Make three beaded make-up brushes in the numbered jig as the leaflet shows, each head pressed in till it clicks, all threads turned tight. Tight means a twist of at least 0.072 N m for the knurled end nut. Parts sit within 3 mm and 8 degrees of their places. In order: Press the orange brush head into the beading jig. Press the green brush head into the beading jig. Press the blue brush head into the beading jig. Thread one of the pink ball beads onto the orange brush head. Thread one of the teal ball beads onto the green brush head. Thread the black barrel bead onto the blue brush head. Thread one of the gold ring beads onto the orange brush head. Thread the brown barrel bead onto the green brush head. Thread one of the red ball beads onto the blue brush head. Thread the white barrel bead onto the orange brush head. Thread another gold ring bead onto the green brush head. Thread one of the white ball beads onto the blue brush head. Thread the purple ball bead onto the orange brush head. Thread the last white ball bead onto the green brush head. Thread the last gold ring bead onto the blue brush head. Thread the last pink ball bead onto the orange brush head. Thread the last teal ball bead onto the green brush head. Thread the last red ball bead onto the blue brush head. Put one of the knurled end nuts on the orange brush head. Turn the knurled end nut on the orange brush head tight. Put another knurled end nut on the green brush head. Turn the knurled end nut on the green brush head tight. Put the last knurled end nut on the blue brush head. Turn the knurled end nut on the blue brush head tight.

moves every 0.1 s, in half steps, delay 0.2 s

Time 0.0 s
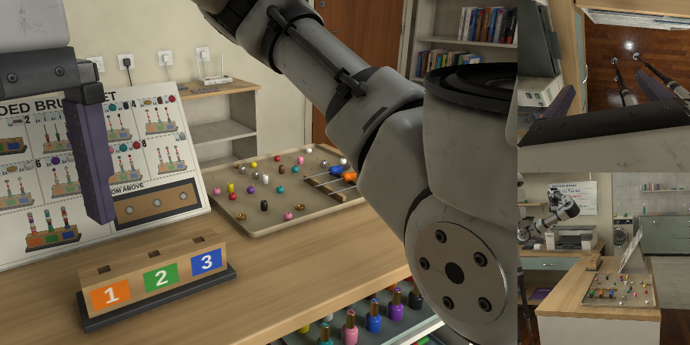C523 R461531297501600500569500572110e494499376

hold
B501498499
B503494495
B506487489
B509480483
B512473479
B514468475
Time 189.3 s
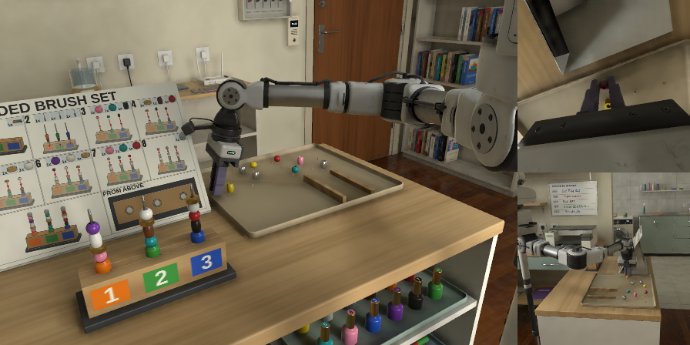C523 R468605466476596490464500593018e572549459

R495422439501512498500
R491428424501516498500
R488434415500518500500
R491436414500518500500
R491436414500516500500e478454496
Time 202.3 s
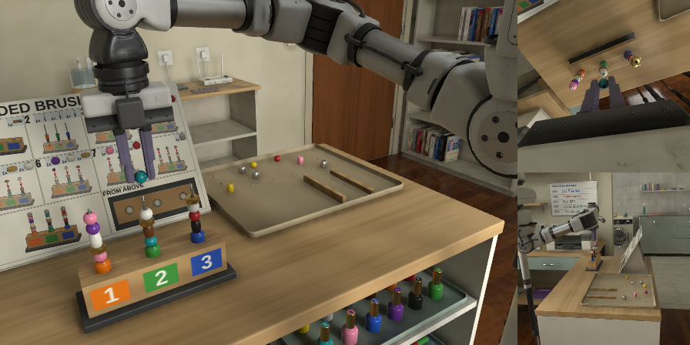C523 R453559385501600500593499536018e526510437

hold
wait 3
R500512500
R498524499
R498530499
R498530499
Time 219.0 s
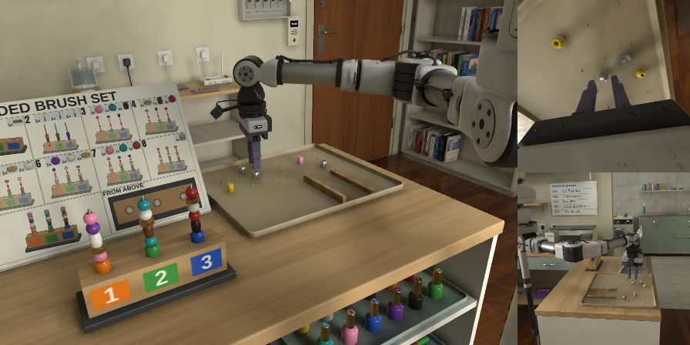C523 R492598488500600500476500597028e578540460

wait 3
R500510500
R500522500
R500532500
R500534500
R500526500
R500512500
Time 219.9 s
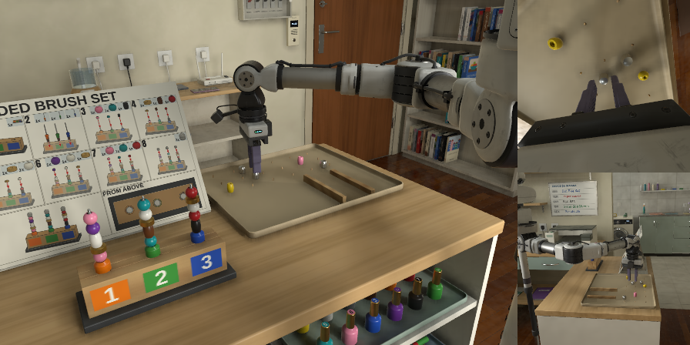C523 R492602488500600500477500597028e578542460

hold
R500500500500500500485
hold
hold
hold
hold
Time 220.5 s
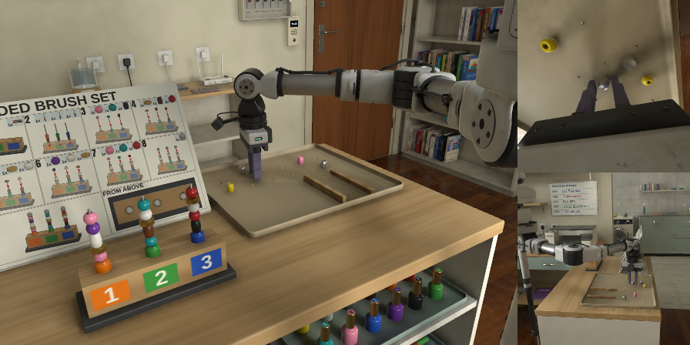C523 R492605488500600500477500597028e578544460

hold
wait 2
R500484500
R498464496500498500500
R491442478500494500500e499468502
R483430455500488500500e496458502
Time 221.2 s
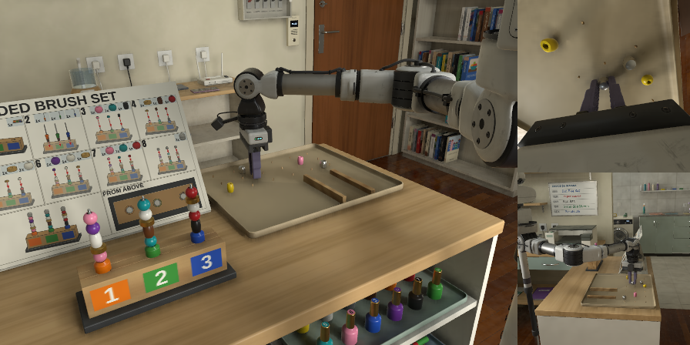C523 R492605488500600500477500597018e578543460

R474432431500480500500
R467444416500476500500
R465452410498474499500
R463452408498474499500
R463450408498474499500e465472497
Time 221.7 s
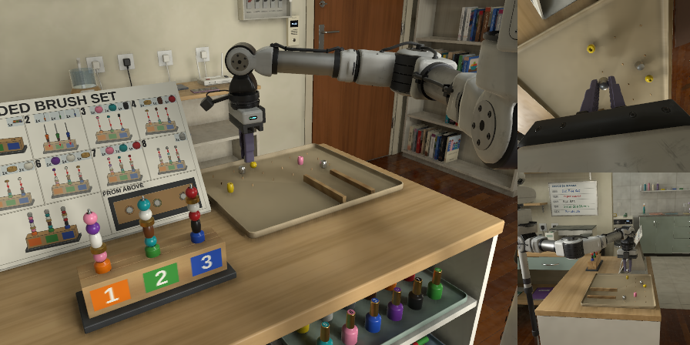C523 R487588475500600501464499593018e576535460

R463452408500474500500e464472496
R463452408500474500500e458472494
R463452406498474499500e450472490
R462452407498474499500e451452486
R463452408500472500500e453444483
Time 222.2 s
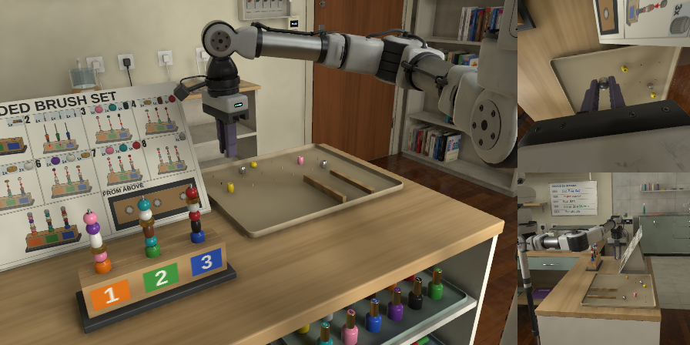C523 R478575451500600501443499582018e567529459

R462456407499472502500e450454480
R457460406497474500500e439472478
R453468406498474499500e430480473
R448474405500474500500e424484469
R447480404500472500500e424486464
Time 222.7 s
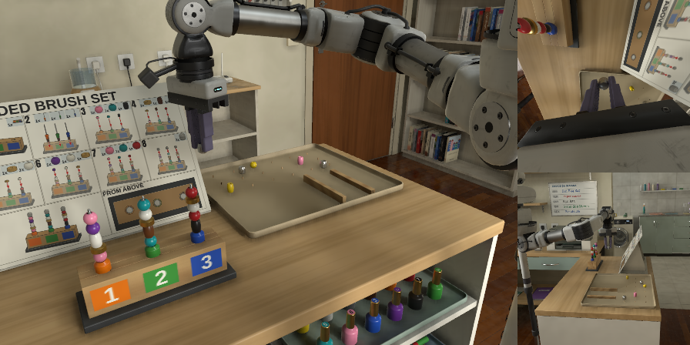C523 R469564429500600500426500567018e553518454

R446486405499472502500
R442492407499474502500
R439496408500474500500
R439500408500474500500e421496442
R440502409499474502500e428494439
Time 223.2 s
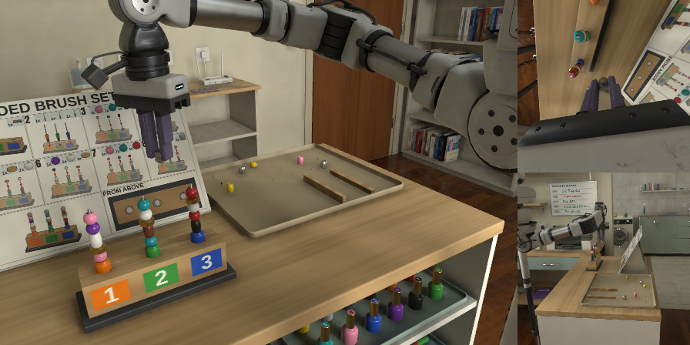C523 R454558402500600500411500545018e532515444

R444500414499476502500
R448498422500478503500
R460500443502484501500
R476500465500490500500
R489500485
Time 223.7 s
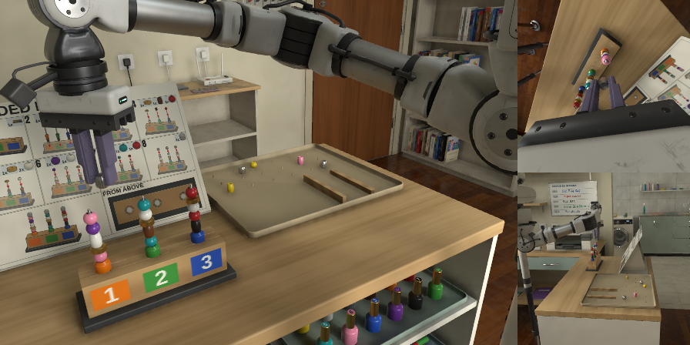C523 R439558378500600500403500524018e513515428

R496500495499498502500
hold
hold
hold
hold
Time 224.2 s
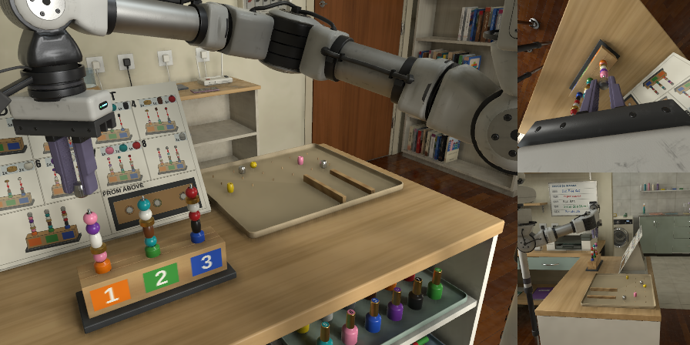C523 R436558374500600500402500519018e510515424

hold
R501512506
R501522508
R501522508e504504508
R501516506
R500512503
R502514501
R500512500
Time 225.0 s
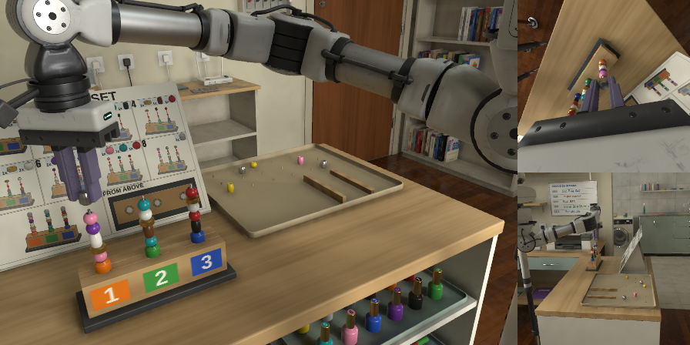C523 R436562375500600500402500519018e510516425

R500510500
hold
hold
hold
hold
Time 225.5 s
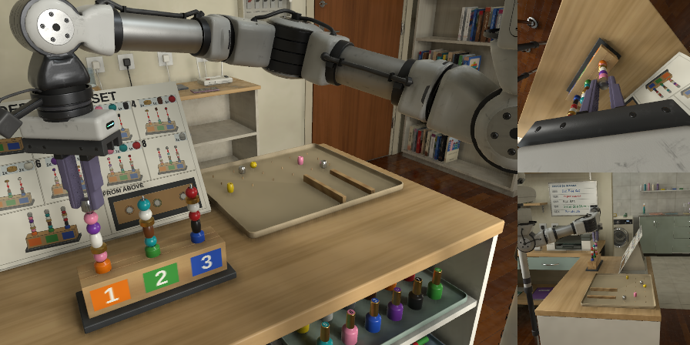C523 R437565375500600500402500519018e510518426

R500502500500544500500
R500502500499588502500e501488498
R500502500500608503500
R500502500500610503500
R500502500499610502500e502484497
R500502500499610502500
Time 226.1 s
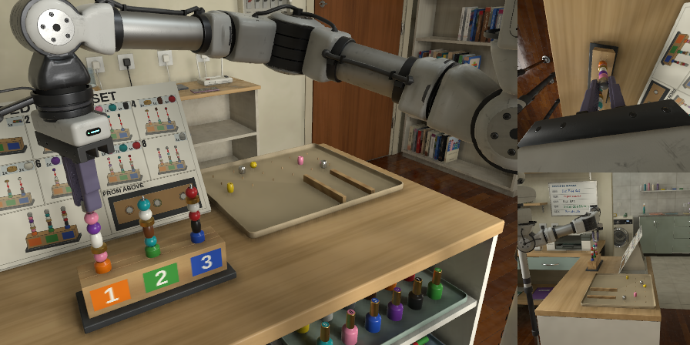C523 R437565375500600500423500564018e511516426

R499500502500610503500
R497500500500610503500e502484497
R498500499499610502500
R500500500499610502500e504478495
R500500500499610502500
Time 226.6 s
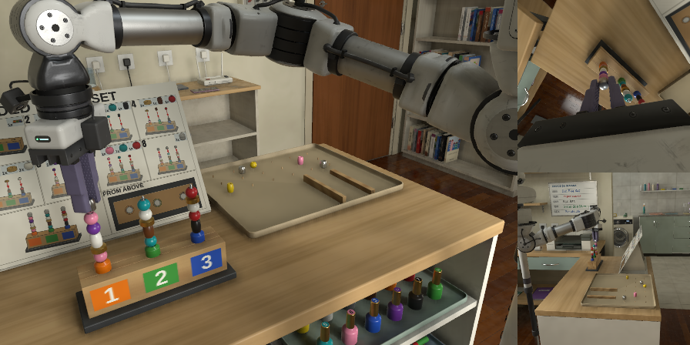C523 R437565375500600500512500599018e512513425

R500500500500610503500
R500500500500610503500e504482495
R500500500500610503500
R500500500499610502500
R498500499498610503500e500504503
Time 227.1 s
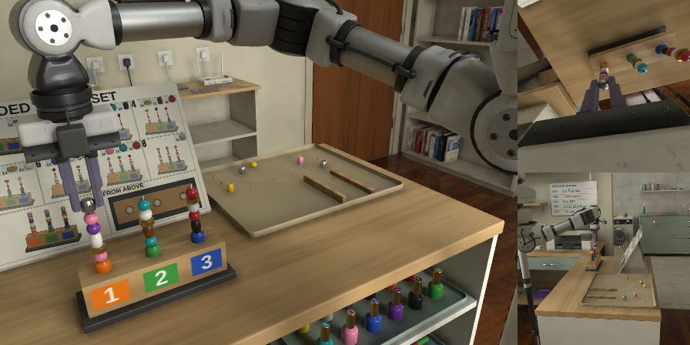C523 R437565375500600500594500534018e513508424

R498500499499610504500
R500500500500604503510
R500500500502572501509
R500500500500528500500
R500500500500466500500e499502502
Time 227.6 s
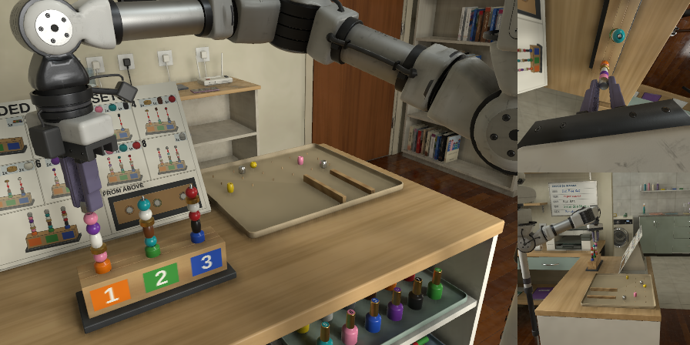C523 R437565375500600500582500443018e513507424

R499500502500414500500
R500500500501390498500e496516505
R500502500500386497500
R500500500500386497500e496516502
R500500500500386497500
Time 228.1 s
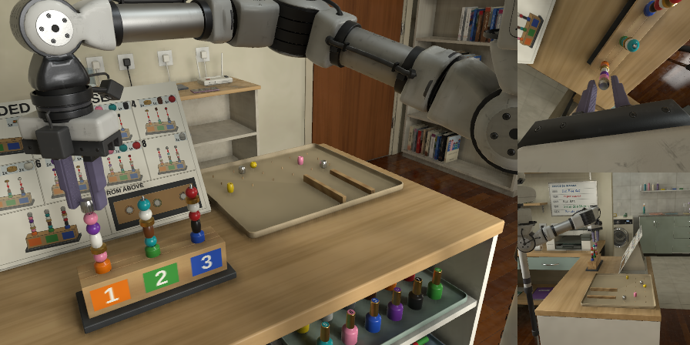C523 R437565375500600500600500493027e513509424

R500498500501384498500e496514502
R500500500501384498500
R500500500501386498500e498514503
R500502500500386497500
R500502500500386497500e497510500
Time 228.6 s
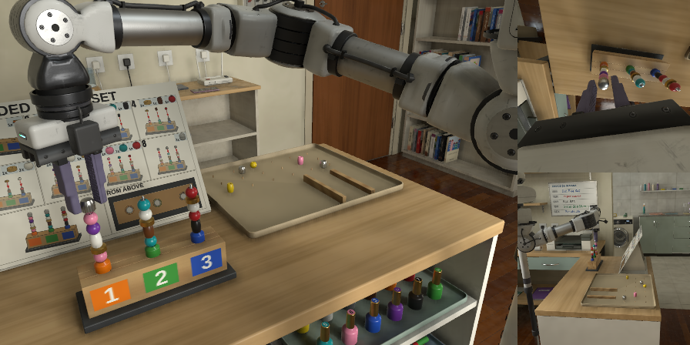C523 R437565375500600500556500583027e511513425

R500500500501386498500
R500498500501386498500
R500500500500386497500e497512500
R500502500500386497500
R500500500501386498500e497510500
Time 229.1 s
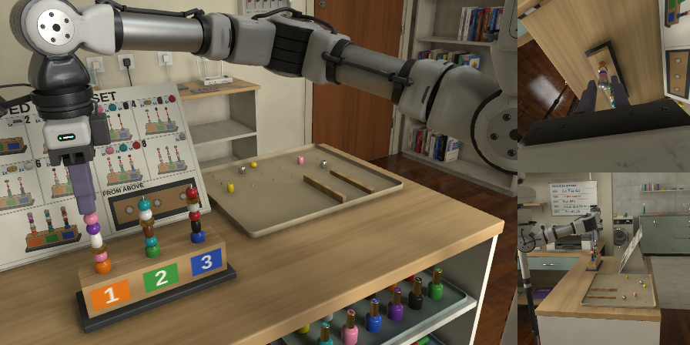C523 R437565375500600500458500591027e511517426

R500500500501386498500
R500500500501386498500e497510500
R500500500500386497500
R500500500500384497500e498506499
R500500500500384497500
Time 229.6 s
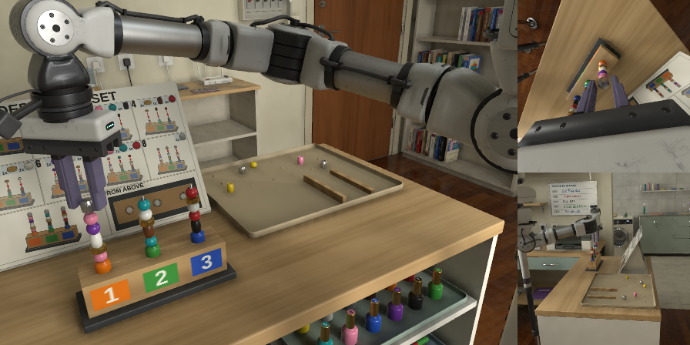C523 R437565375500600500400500510027e510520426

R500500500500386500500e499506502
R500500500500386500500
R500500500501386498500e500504500
R500500500501386498500
R500500500500386497500e498504499
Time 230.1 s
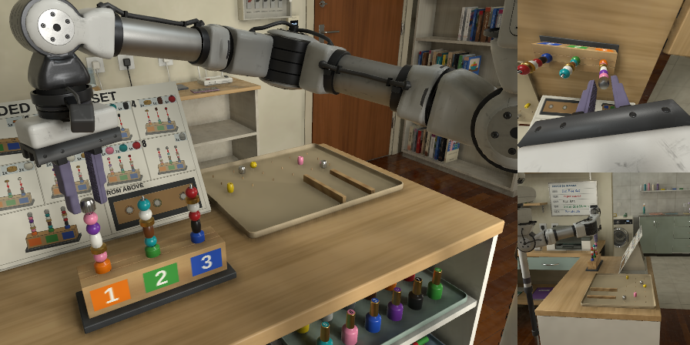C523 R437565375500600500433500426027e509523426

R500500500500386497500
R500500500501392498484e498504499
R500500500500426500500
R499500502500464500500
R500500500500488500500
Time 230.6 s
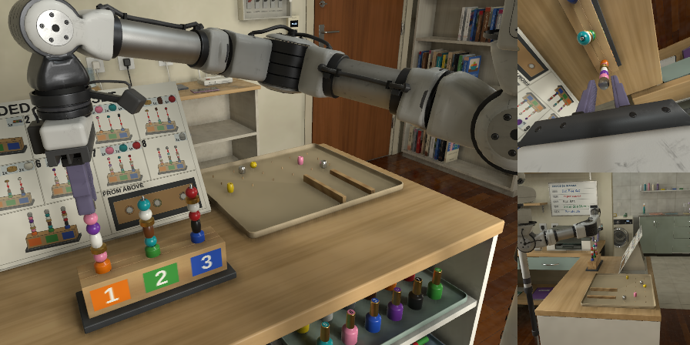C523 R437565375500600500529500404027e509524425

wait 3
R500500500500500500504
hold
hold
R500500500500546500500e500496500
R500500500499592502500
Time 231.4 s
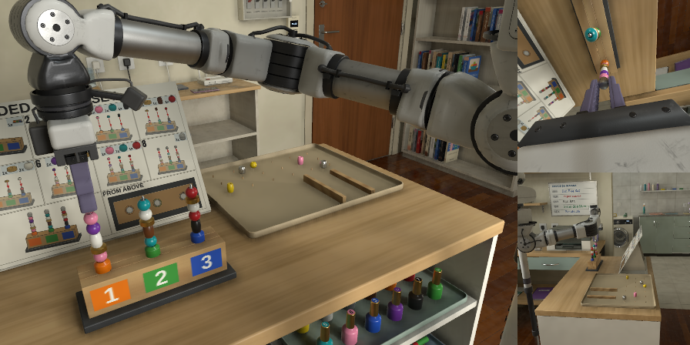C523 R437565375500600500544500410018e509524426

R500500500499612502500e502494501
R500500500499614502500
R499500502500614503500e503488500
R500500500500614503500
R500500500499614502500e503488500
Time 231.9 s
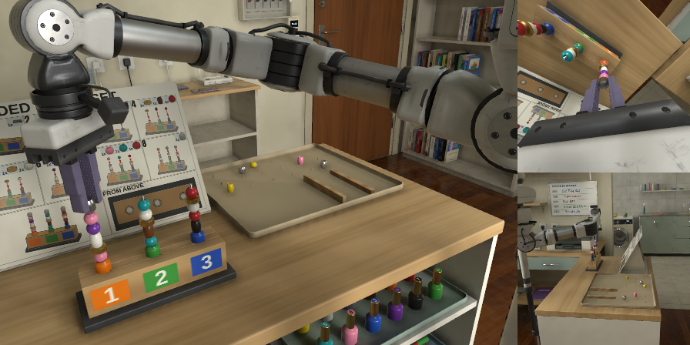C523 R437565375500600500463500407018e509524426

R500500500499614502500
R500500500499614502500
R500500500500614503500e502492501
R498500499500614503500
R498500499500614503500e503486500
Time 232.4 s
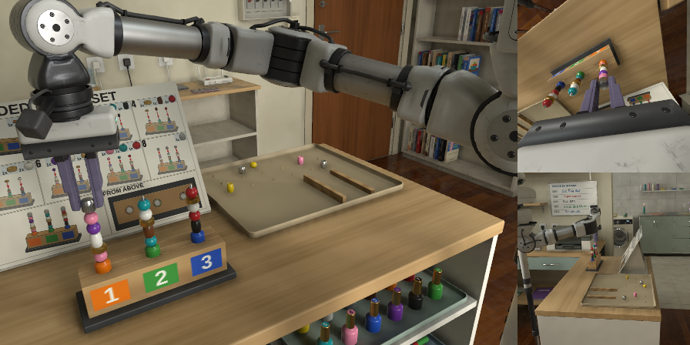C523 R437565375500600500403500474018e510521426

R500500500499614502500
R499500502499614502500e504488501
R500500500500616503500
R500500500500616503500e503486500
R500500500500614503500
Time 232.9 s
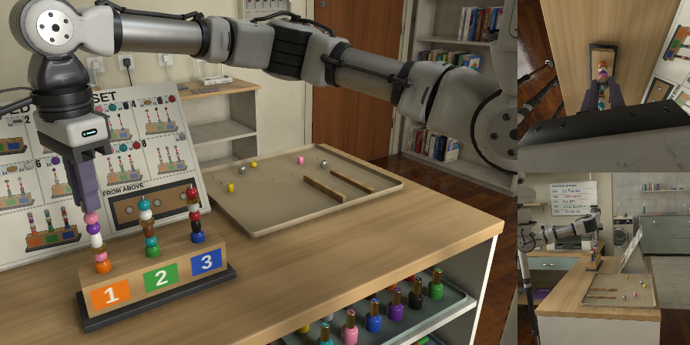C523 R437565375500600500428500570018e510519426

R499500502499614502500e503488500
R500500500499614502500
R500500500500614503500e504482498
R500500500500614503500
R500500500500614503500e504484498
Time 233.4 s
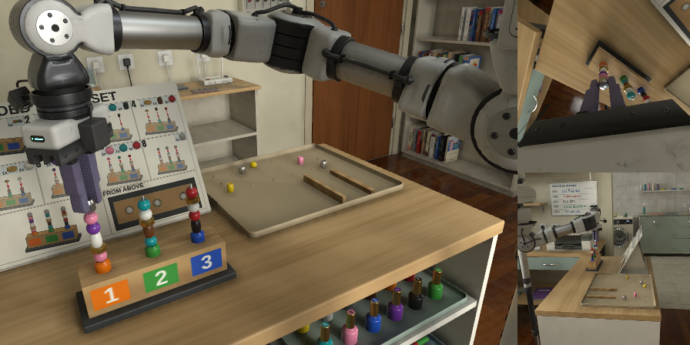C523 R437565375500600500534500594018e511516425

R500500500499614502500e505480496
R500500500499614502500
R498500499500614503500
R498500499500614503500e505480496
R498500499499614504500
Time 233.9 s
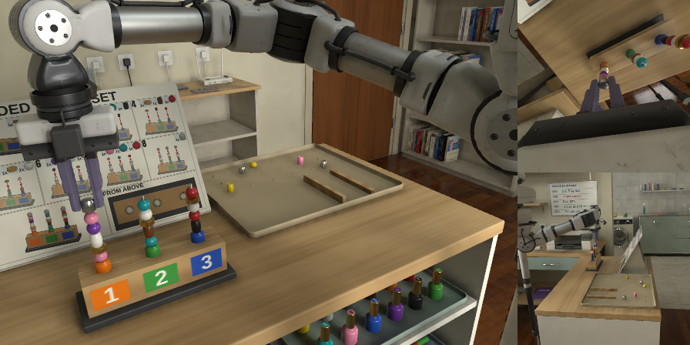C523 R437565375501600500596499529018e512511425

R500500500500608503510e507480498
R500500500500574503509
hold
R500500500500466500500
R500500500500414497500e498514503
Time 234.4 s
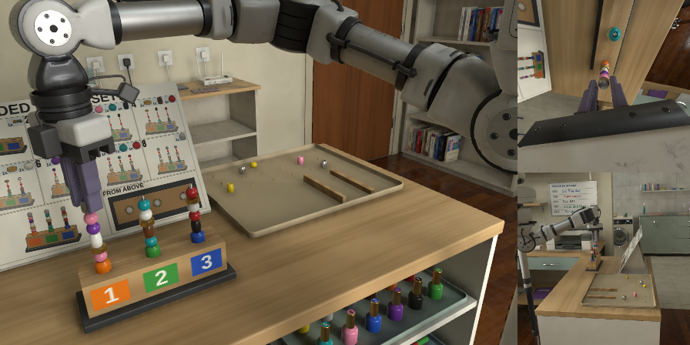C523 R437565375500600500580500439028e513507424

R499502502500390497500
R500500500501386498500e496518505
R500500500501386498500
R500500500500386497500e498514503
R500500500500386497500
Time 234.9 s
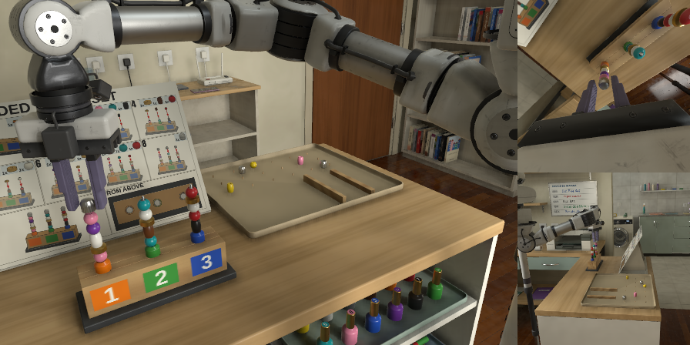C523 R437565375500600500599500515027e512510425

R500500500500384497500e498516503
R500500500501384498500
R500500500501386498500e499510502
R500500500500386497500
R500500500500386497500e497512500
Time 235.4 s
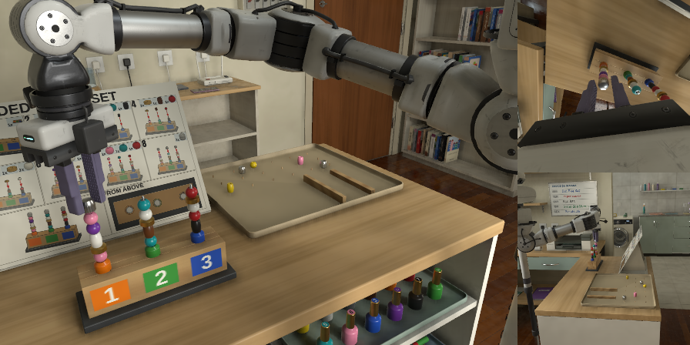C523 R436565375500600500546500589027e511515425

R500502500500386497500
R500500500501386498500e497510500
R500500500501386498500
R500500500501386498500e499510502
R500502500500386497500
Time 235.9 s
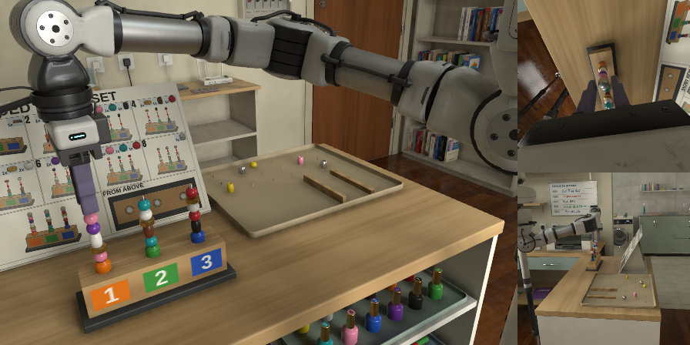C523 R436565375500600500439500579027e510518426

R500500500500386497500e500504500
R500500500500386497500
R500498500501386498500
R500500500500384500500e499506502
R500500500498384499500
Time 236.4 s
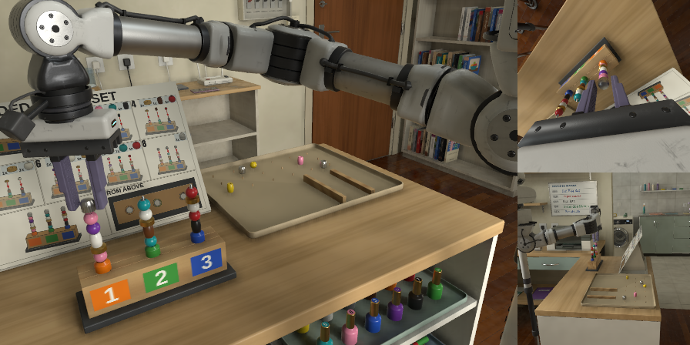C523 R437565375500600500401500488027e510521426

R500500500500386497500
R500500500501386498500e497504498
R500500500501386498500
R502500501501386498500e500502500
R500502500500386497500
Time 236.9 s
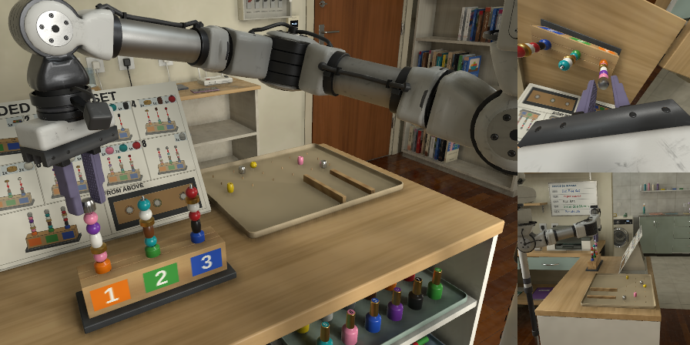C523 R436565375500600500460500408027e509523426

R500500500500392497484
R500500500500426500500e500504503
R500500500500464500500
R500500500500488500500
hold
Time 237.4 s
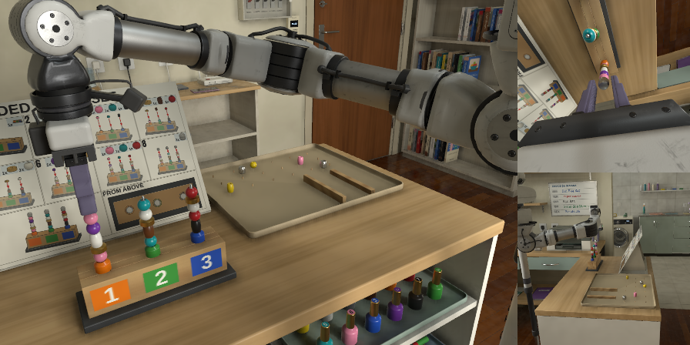C523 R437565375500600500540500408027e509525426

hold
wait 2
R500500500500546500504
R500500500499592502500e502496501
R500500500500612503500
R500500500500614503500e502492501
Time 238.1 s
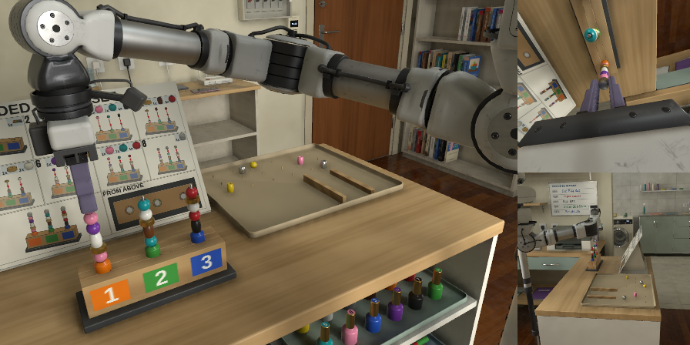C523 R437565375500600500534500406018e509525426

R498500499499614502500
R499500502499614502500e503488500
R500500500500614503500
R500500500500616503500
R500500500500616503500e502492501
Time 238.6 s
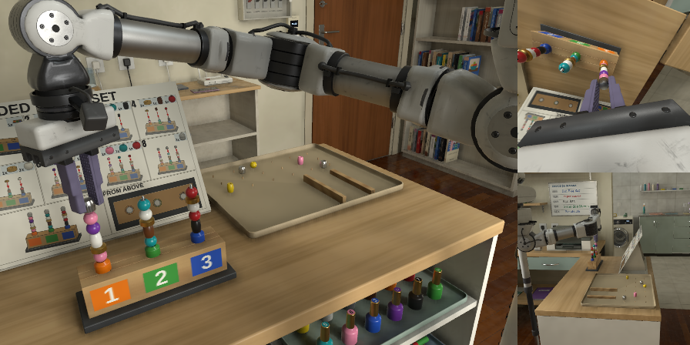C523 R437565375500600500446500416018e509523426

R500500500499614502500
R500500500500614503500e504484501
R498500499500614503500
R499500502500614503500
R499500502499614502500e504488501
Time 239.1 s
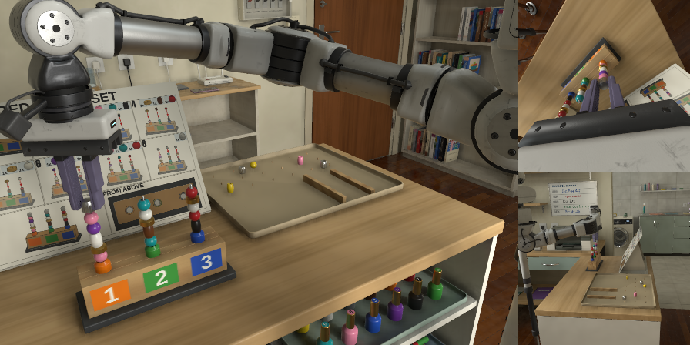C523 R437565375500600500400500504018e510521426

R500500500500614503500
R500500500500614503500
R500500500500614503500e503488500
R500500500500616503500
R500500500500616503500e503486500
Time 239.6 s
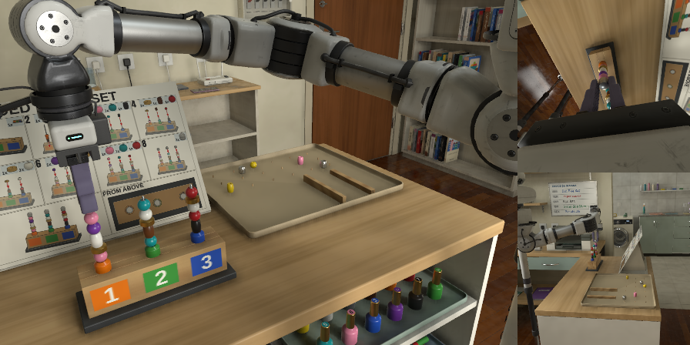C523 R437565375500600500453500588018e510518426

R500500500499614502500e504482498
R500500500499614502500
R498500499500614503500
R498500499500614503500e504484498
R500500500499614504500
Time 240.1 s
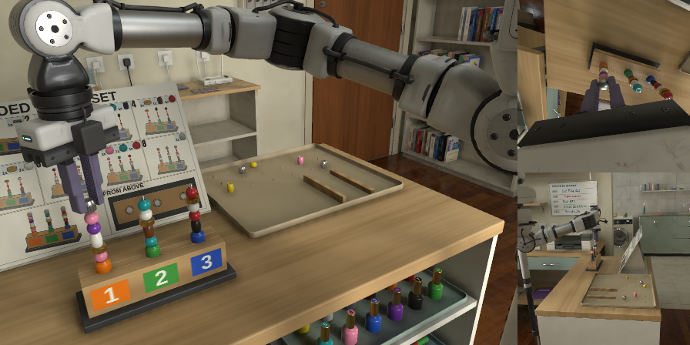C523 R437565375501600500561499580018e511514425

R500500500499614504500e507480500
R500500500500614503500
R498500499500616503500e504482495
R498500499500608503510
R500500500499574502509e505482496
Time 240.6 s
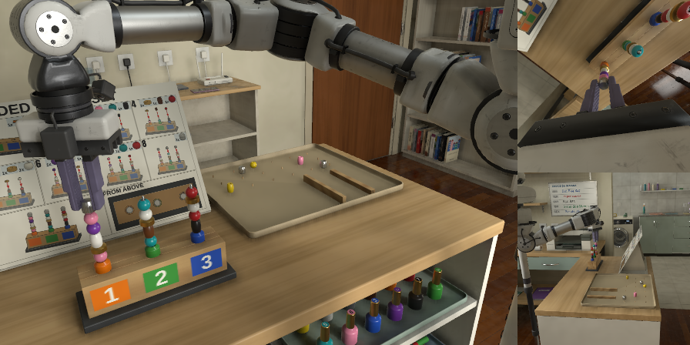C523 R437565375500600500599500489018e512510424

R500500500499528502500
R499500502500466500500
R500500500500416500500
R500500500501390498500e496518505
R500500500501386498500
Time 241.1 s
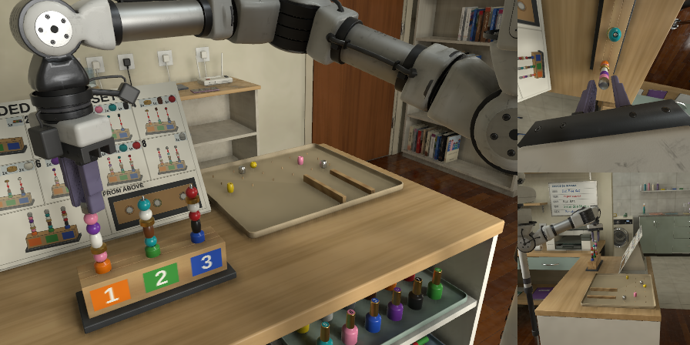C523 R437565375500600500585500448028e513507424

R498500499500386497500e496516502
R500502500500386497500
R500500500500386497500e498516503
R500500500501386498500
R500500500501384498500e496514502
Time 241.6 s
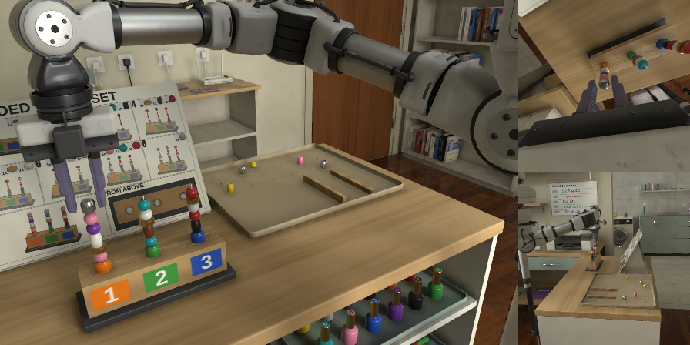C523 R436565375500600500590500545027e512512425

R500502500500384497500
R500500500500386497500e497510500
R500500500501386498500
R500500500501386498500e497512500
R500500500500386497500
